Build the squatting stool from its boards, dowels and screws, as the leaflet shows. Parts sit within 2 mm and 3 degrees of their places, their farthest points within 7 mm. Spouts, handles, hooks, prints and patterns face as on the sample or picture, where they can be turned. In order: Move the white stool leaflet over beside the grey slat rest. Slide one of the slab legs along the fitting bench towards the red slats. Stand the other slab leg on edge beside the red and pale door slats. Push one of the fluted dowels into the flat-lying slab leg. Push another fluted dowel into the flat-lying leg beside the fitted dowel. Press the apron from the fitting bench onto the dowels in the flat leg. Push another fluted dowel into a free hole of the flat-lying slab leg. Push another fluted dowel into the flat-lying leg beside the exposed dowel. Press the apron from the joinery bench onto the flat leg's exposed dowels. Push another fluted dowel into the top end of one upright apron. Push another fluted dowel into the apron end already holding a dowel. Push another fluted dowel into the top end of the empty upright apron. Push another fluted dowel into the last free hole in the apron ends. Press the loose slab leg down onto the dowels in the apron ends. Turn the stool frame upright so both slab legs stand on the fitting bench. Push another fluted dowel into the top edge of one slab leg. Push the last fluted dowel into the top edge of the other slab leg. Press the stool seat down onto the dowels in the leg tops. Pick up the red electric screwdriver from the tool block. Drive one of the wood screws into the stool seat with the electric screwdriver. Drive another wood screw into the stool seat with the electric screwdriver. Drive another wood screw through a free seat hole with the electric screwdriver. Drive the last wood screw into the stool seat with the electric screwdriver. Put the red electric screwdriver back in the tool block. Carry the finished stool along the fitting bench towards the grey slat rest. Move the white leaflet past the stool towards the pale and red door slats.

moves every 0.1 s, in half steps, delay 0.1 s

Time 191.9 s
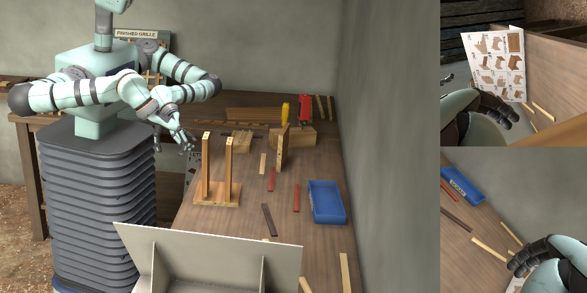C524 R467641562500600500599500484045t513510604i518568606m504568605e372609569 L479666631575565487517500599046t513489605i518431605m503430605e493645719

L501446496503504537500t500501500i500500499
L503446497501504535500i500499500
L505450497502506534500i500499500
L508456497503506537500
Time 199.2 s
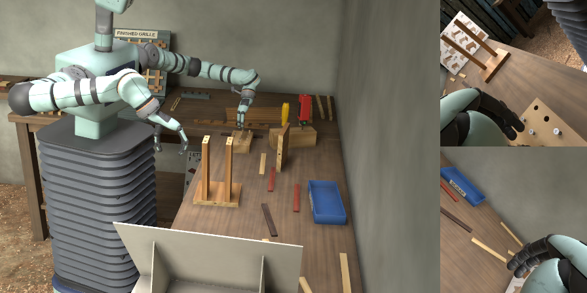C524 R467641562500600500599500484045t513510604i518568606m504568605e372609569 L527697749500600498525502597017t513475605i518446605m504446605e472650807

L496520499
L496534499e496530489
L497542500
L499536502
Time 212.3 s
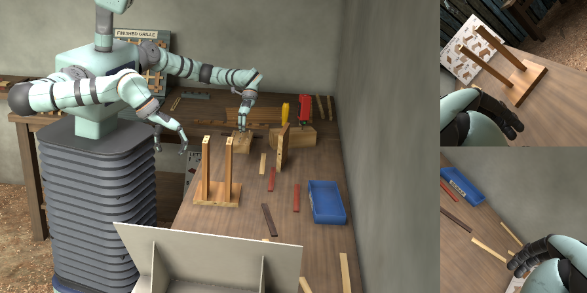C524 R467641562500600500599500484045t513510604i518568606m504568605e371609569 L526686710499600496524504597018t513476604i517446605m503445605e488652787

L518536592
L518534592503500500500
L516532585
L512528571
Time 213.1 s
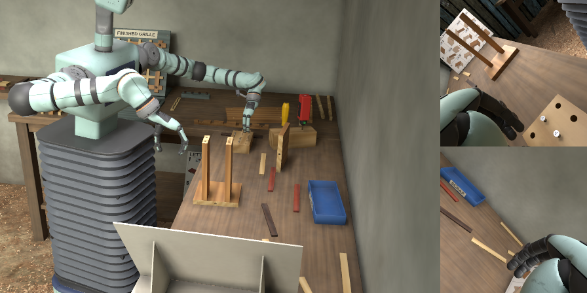C524 R467641562500600500599500484045t513510604i518568606m504568605e372609569 L532698740499600497524503597018t513476604i517446605m503445605e478653800

hold
L497496500
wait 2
L498498499
hold
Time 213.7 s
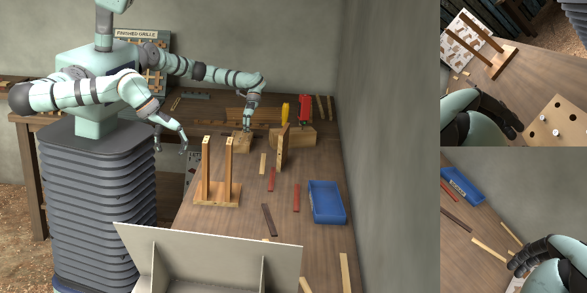C524 R467641562500600500599500484045t513510604i518568606m504568605e372609569 L532698740499600498524502597018t513476604i517446605m503445605e478653800

L497496500
L497496500
hold
L497500500
L498508499
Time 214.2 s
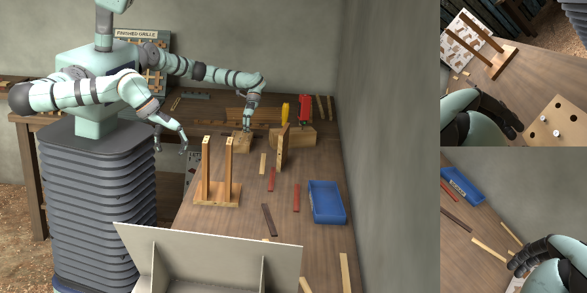C524 R467641562500600500599500484045t513510604i518568606m504568605e372609569 L532698740499600498524502597018t513476604i517446605m503445605e478653800

L500520500501502498500
L500534500
L500540500
L499530502
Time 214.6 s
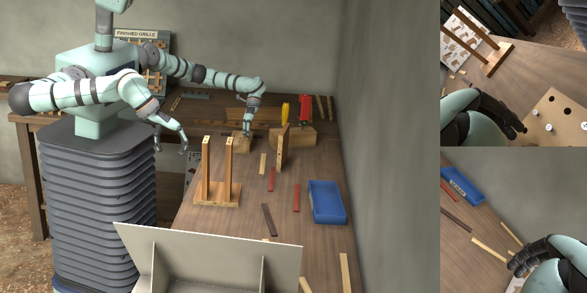C524 R467641562500600500599500484045t513510604i518568606m504568605e372609569 L532704740500600498525502597018t513476604i517446605m503445605e478656798

L499518502
hold
hold
Li500502500m500501500
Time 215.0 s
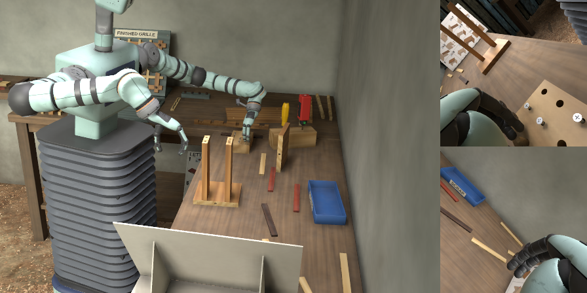C524 R467641562500600500599500484045t513510604i518568606m504568605e372609569 L533708740500600498525502597018t513476604i517446605m503445605e478659797

Lt500496500i500505500m500505500
Li500506500
Lt500495500i500506500m500505500
Lt500495500i500506500m500505500
Lt500495500i500506500m500505500
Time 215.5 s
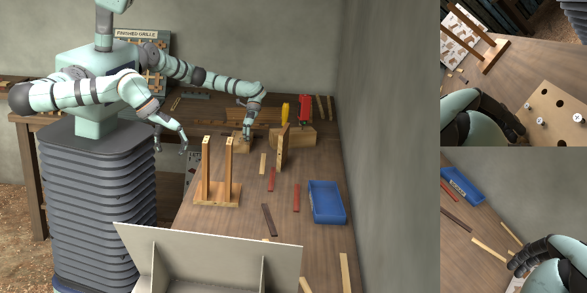C524 R467641562500600500599500484045t513510604i518568606m504568605e372609569 L533708740500600498525502597010t513473605i517451606m503450605e478658797

Lt500495500i500506500m500505500
Lt499495500m500505500
Lt500497499m500501499
L499498502t500494497i500504498m500502498
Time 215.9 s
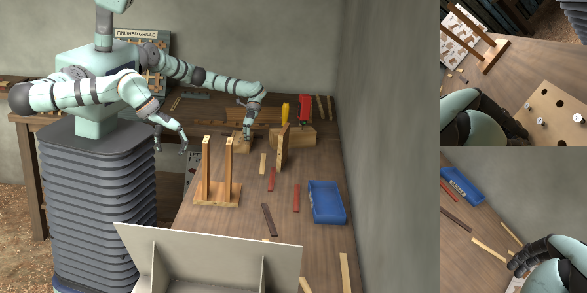C524 R467641562500600500599500484045t513510604i518568606m504568605e372609569 L533708740500600498525502597000t513469605i517457606m503455606e478658797

Li500502499
Lt500493498i500502499m501504498
Lt500494499i500499501m501505499
Li500502499m501504499
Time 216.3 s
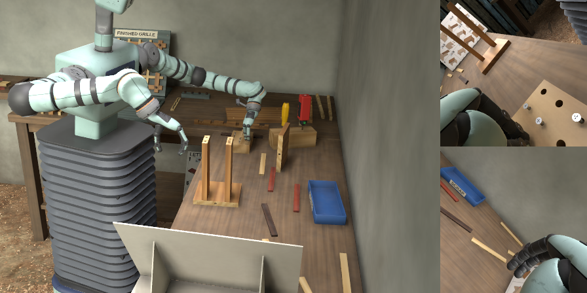C524 R467641562500600500599500484045t513510604i518568606m504568605e372609569 L533708740500600498525502597000t513468604i517461604m503454605e478658797

Li500502499m500504499
hold
Lt500497499i500501500m500503499
Lt500499500i500501500m500501500
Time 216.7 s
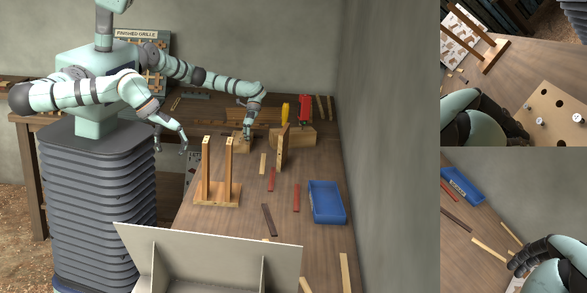C524 R467641562500600500599500484045t513510604i518568606m504568605e372609569 L533708740500600498525502597000t513468605i518460605m503454606e478658797

Lt500501500i500499500m500499500
Lt500502500i500498500m500498500
Lt500502500i500497500m501497500
Lt500502499i500495500
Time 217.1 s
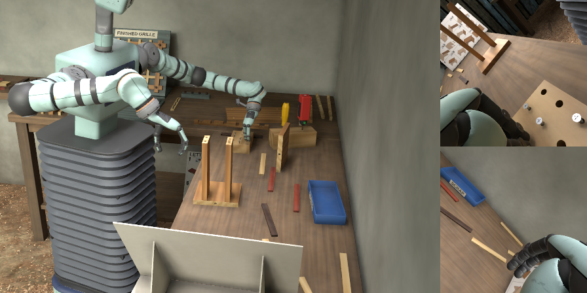C524 R467641562500600500599500484045t513510604i518568606m504568605e372609569 L533708740500600498525502597000t513470605i518461604m503453607e478658797

Lt500506499i501486501m500493499
Lt500504500i501483501m500495499
Li500487500
Li500496500
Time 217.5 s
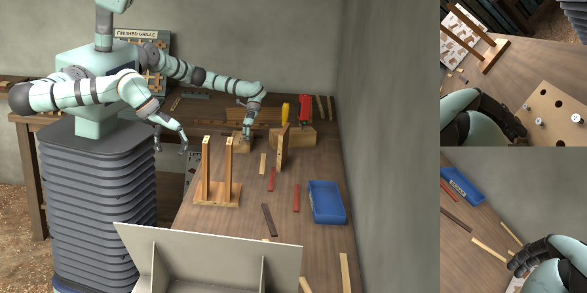C524 R467641562500600500599500484045t513510604i518568606m504568605e372609569 L533708740500600498525502597013t512474604i518450605m504447606e478658797

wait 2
Li500501500
L500498500
Lt500494500i500504500m500505500
Li500504500
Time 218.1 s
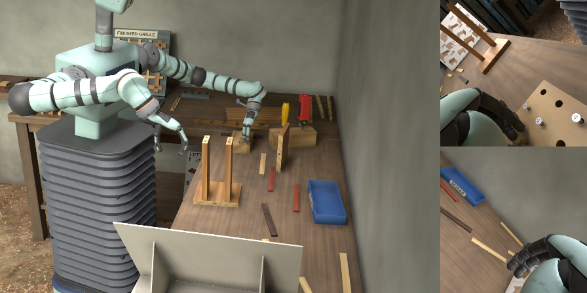C524 R467641562500600500599500484045t513510604i518568606m504568605e372609569 L533708740500600498525502597016t512475605i518446605m504446606e478659797

Lt500493499i500505500m500506499
Lt500494499i500505500m500506499
Lt500495500i500505500m500505500
Lt500501500i500505500m500505500
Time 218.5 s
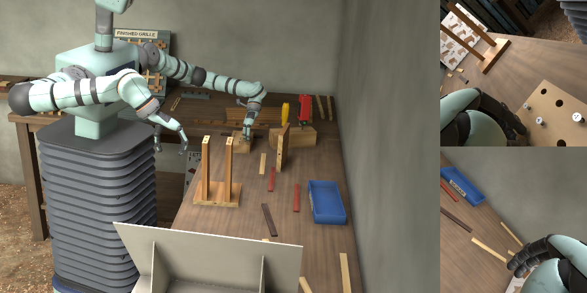C524 R467641562500600500599500484045t513510604i518568606m504568605e372609569 L533708740500600498525502597004t512469605i518452605m504453605e478659797

Lt500498499i499502499m499500500
Lt501494497i499503498m500500499
Lt501491497
Lt501493498m500501499
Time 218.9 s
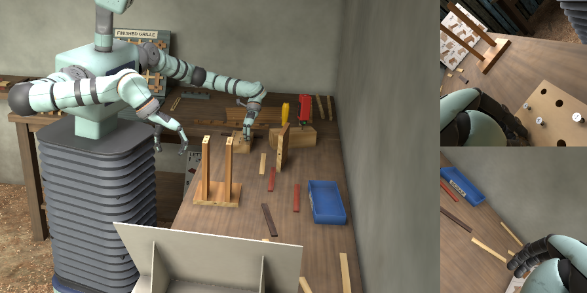C524 R467641562500600500599500484045t513510604i518568606m504568605e372609569 L533708740500600498525502597001t512468604i518454605m503455605e478659797

Lt501496499
hold
Lt500496499
L500494500
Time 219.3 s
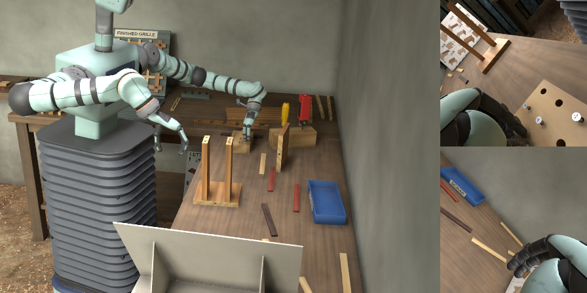C524 R467641562500600500599500484045t513510604i518568606m504568605e372609569 L533708740500600498525502597000t513467604i518453605m503455605e478659797

L500486500
L497478500
L497476500
L498470499
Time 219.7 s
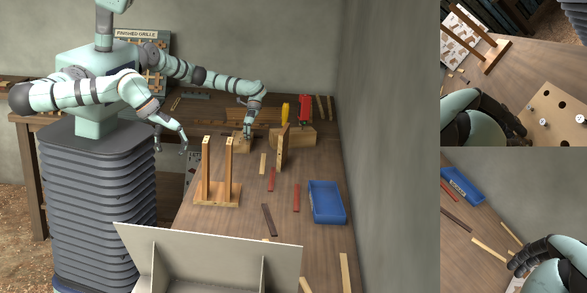C524 R467641562500600500599500484045t513510604i518568606m504568605e372609569 L533706740500600498525502597000t512467604i518453605m503455605e478657797

L498458499
L497448492
L491442465
L484442439
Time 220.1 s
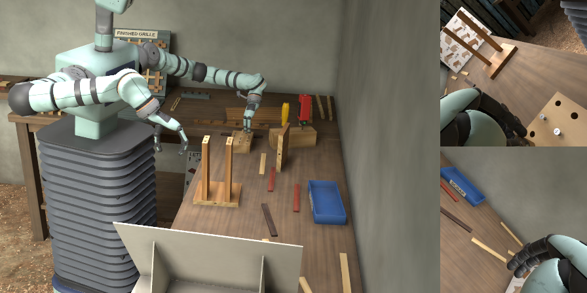C524 R467641562500600500599500484045t513510604i518568606m504568605e372609569 L533698739500600498525502597000t512467604i518453605m503455605e479653799

L480448422499500502500t500495499
L480454413
L478456409497500500500
L477458411t501495498i500504499
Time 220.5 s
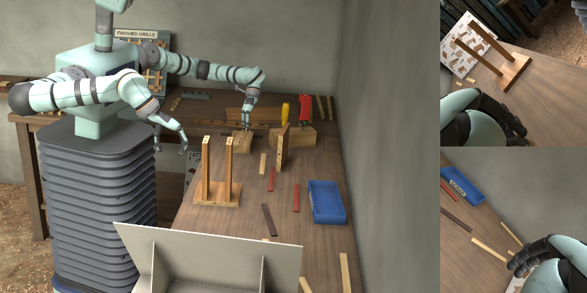C524 R467641562500600500599500484045t513510604i518568606m504568605e372609569 L529687722500600498525502597000t512467604i518453605m503455605e485650794

L477458411497500500500m500502499
L478456412t501495498
L480456411497500500500
L480458411496500502500i499504499
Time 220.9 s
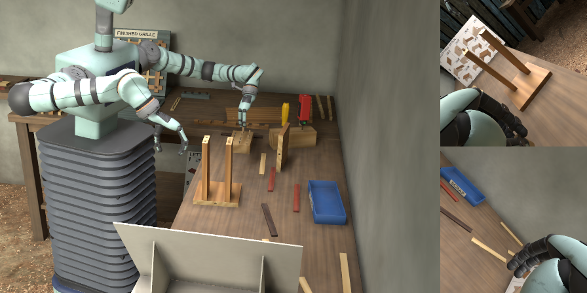C524 R467641562500600500599500484045t513510604i518568606m504568605e372609569 L525678702500600497525503597000t512466604i518454605m503455605e492648783

L478458412
L478458412
L478456412497500500500e520490422
L478456412
